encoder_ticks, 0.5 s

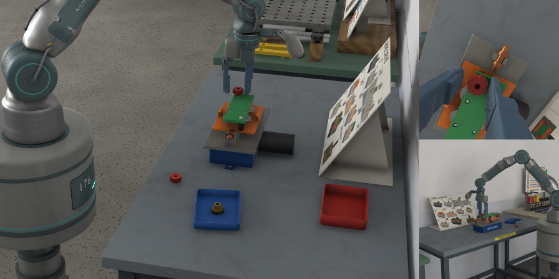R joints -36 36 91 0 53 114, 509 353 146, -1 0 -100, 98 21 0, 40. Torso joints 208. Base. Camera 867 -1450 941, -22 86 -46, 97 25 2
1635,2455,3087,2053,2650,3342,40,208,0,0,2048

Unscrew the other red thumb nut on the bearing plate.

1640,2436,3121,2048,2631,3914,0,208,0,0,2048
